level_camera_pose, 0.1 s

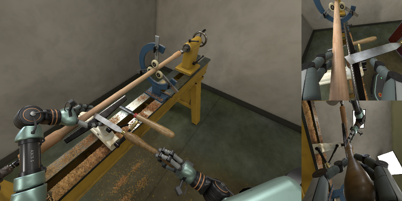R 32 545 229, -84 -15 52, 16 -99 -2, 12, tips 0 -16 144, 12 13 145, -12 15 145. L -268 523 403, 60 62 51, 61 5 -79, 90, tips 0 54 146, 12 -53 147, -12 -53 147. Base. Head -17 46. Camera 1659, 0 72 70, 100 0 0
R508636307416485552516401498012t500500500i500500500m500500500 L433631351560562551561505421090t500500500i500500500m500500500 B500500500 E500500

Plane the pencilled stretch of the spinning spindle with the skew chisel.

R508636307416485552516401498000t500520491i500487494m500481490 L433631350561562549560504420075t500501500i500502501m500508501
